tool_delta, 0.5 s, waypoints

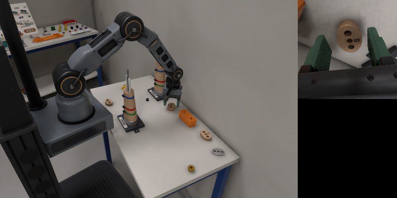R 125 679 966, 0 100 0, -97 0 25, 59. Base. Camera 723, 0 56 83, 100 0 0

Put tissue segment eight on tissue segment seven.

R501501530500500499500
